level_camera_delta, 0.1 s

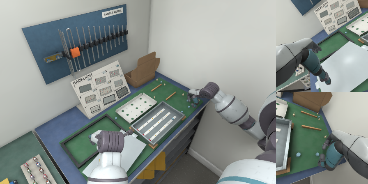R 410 890 898, 0 100 -1, -19 1 98, 9, tips 24 37 133, 26 79 135, 9 54 93. L -162 772 449, 0 100 1, 71 0 -70, 119, tips 21 14 152, 30 -130 154, 6 -130 154. Base. Camera 1783, 1 65 76, 100 -1 0

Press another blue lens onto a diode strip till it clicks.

R500501499500500500501t500500500i500500500m500500500 L500500500t500500500i500500500m500500500 B500500500
